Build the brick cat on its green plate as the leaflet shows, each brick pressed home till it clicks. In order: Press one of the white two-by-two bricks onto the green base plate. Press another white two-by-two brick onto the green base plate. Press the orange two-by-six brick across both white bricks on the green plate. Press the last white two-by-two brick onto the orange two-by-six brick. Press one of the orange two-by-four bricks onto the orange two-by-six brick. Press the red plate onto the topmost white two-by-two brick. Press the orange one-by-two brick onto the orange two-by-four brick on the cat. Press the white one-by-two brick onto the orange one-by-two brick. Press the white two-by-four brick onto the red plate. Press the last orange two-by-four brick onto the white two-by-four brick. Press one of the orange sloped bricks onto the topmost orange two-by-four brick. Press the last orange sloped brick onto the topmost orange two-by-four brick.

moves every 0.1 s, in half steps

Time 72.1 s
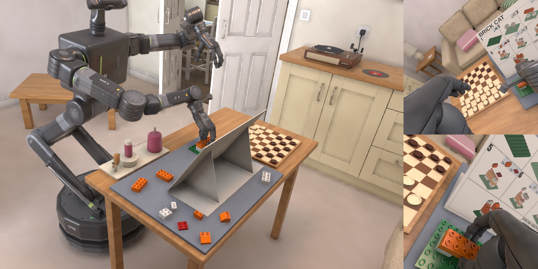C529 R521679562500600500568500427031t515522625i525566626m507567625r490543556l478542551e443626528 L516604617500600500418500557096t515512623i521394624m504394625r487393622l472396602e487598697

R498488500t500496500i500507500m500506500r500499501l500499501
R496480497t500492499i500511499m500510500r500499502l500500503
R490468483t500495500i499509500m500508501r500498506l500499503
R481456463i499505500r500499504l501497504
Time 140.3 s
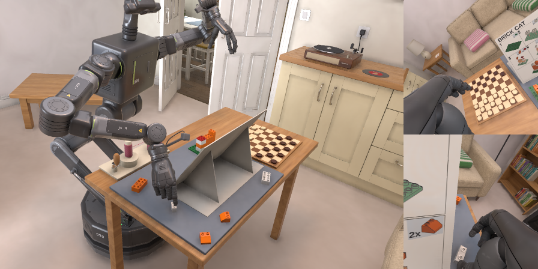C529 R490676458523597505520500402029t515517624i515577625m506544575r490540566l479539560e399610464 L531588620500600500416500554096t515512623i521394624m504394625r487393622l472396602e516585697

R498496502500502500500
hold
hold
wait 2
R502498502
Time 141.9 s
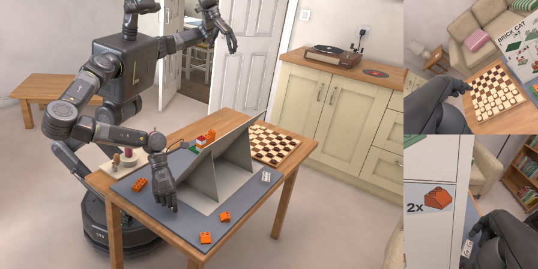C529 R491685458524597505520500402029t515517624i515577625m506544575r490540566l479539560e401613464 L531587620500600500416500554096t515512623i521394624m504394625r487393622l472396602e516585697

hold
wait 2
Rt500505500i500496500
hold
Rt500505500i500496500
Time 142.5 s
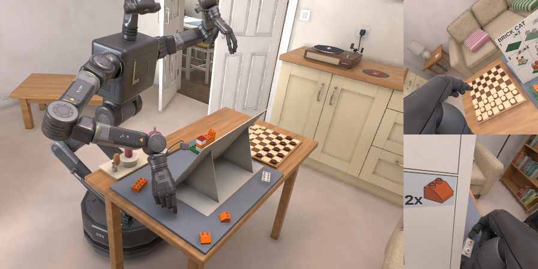C529 R491686459524597505520500402025t515520624i515575625m506544575r490540566l479539560e401613464 L531587620500600500416500554096t515512623i521394624m504394625r487393622l472396602e516585697

Rt500504500i500496500
Rt500504500i500496500
Rt500504500i500496500
Rt500504500i500496500
Rt499504500i499496500
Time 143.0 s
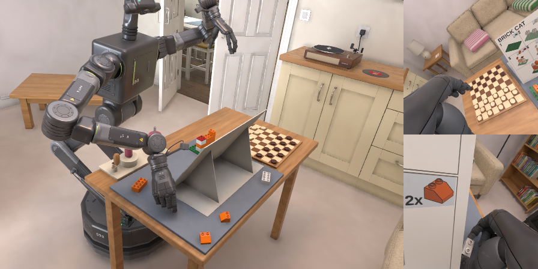C529 R491686459524597505520500402017t516525625i516570625m506544575r490540566l479539560e401613464 L531587620500600500416500554096t515512623i521394624m504394625r487393622l472396602e516585697

Rt500501500i500499500
Rt500505499i500495499m500500498r500500499l500500499
Rt501510498i502491498m500500497r500500497l500500497
Rt501511497i501489497m500500497l501500497
R500484502t501512497i502488497m500500497r500500497
R500458502i501488497m500500497r500500497l501501497
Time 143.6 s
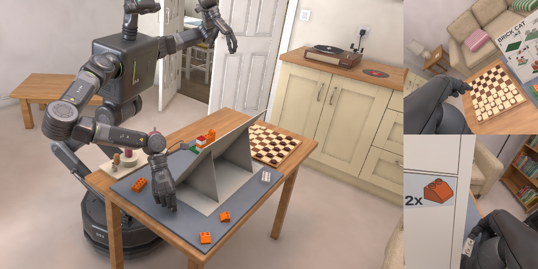C529 R491685459524597505520500402015t515527624i515568625m506544571r490540563l479539557e401613464 L531587620500600500416500554096t515512623i521394624m504394625r487393622l472396602e516585697

R499426504m500500497
R497400506m500500497r500500497
R496386514500502500500m500500497r500500497l500500498
R495382522
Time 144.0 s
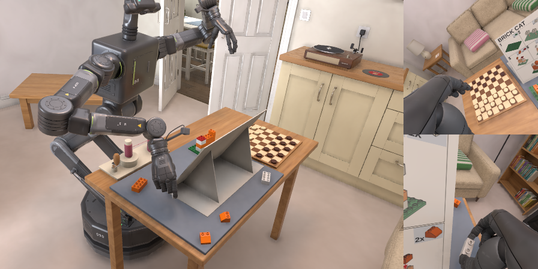C529 R490668460524597504519500402015t515527624i515568625m506544567r490540560l479540554e398608464 L530587620500600500416500554096t515512623i521394624m504394625r487393622l472396602e516585697

R496396544m500500497r500501497l500500498
R497416570
R506442594500492502500e537494495
R518462605500482500500m500501498r499501499l500501499e555500497
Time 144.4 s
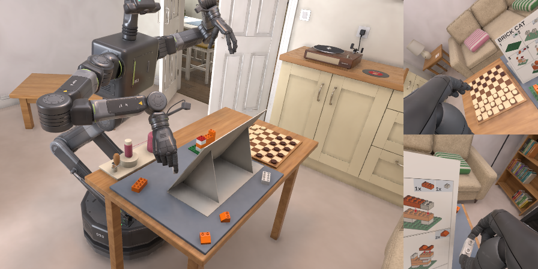C529 R490651472524597505520500402015t515527624i515568625m506544565r491541557l479540552e400606463 L530587620500600500416500554096t515512623i521394624m504394625r487393622l472396602e516585697

R528476609500474500500e565506498
R534484611502470500500e571512499
R536484610502468500500r500501499l500501499e578512504
R538488612502466502500e586512507
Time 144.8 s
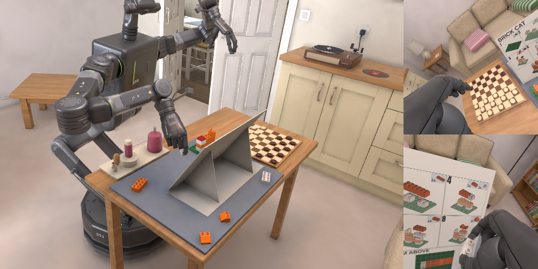C529 R496647493523597509538500408015t515527624i515568625m506545563r490542556l478541551e414607463 L531588620500600500416500554096t515512623i521394624m504394625r487393622l472396602e516585697

R540490610500466500500e591512514
R540492608500468500500e596512521
R540494608500472500500e599512527
R540498610500476500500e606514536
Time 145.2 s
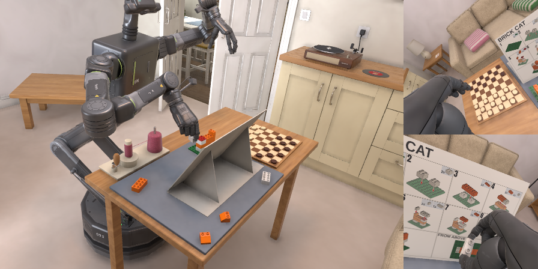C529 R503646512520597513555500417015t515527624i515568625m506545563r490543556l478542551e433610467 L531588620500600500416500554096t515512623i521394624m504394625r487393622l472396602e516585697

R542504610500478500500e605514544
R542508610502480500500e604516554
R542512608502484500500e601516562
R542516608502488498500e596518569
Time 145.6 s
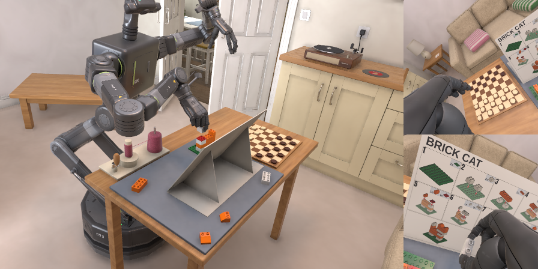C529 R513648536517597517568501426015t515527624i515568625m506545563r490543556l478542551e453613477 L531588620500600500416500554096t515512623i521394624m504394625r487393622l472396602e516585697

R540520606500492498500e591518577
R541522604e586502580
R539530602500496500500e580492583
R541536600500496500500e570500584
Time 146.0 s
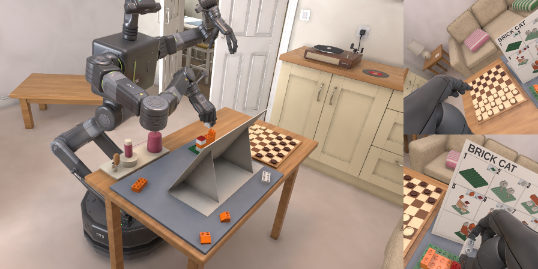C529 R521653557517597517571500429015t515527624i515568625m506545563r490543556l478542551e471614493 L531588620500600500416500554096t515512623i521394624m504394625r487393622l472396602e516585697

R532542581e549516571
R521542555500498498500
R510532528
hold
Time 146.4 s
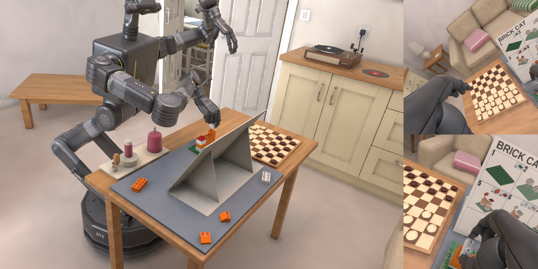C529 R526661570517597517572500430015t515527624i515568625m506545563r490543556l478542551e478617504 L531588620500600500416500554096t515512623i521394624m504394625r487393622l472396602e516585697

R498502502
R496498499
hold
hold
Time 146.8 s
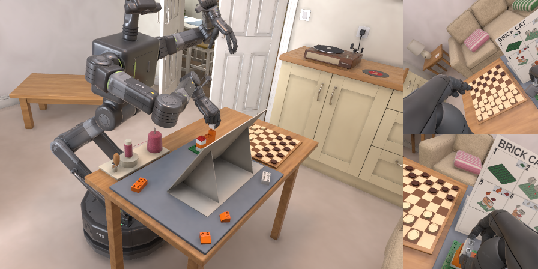C529 R526661570517597517572500430015t515527624i515568625m506545563r490543556l478542551e478618504 L531588620500600500416500554096t515512623i521394624m504394625r487393622l472396602e516585697

hold
hold
R497498496
hold
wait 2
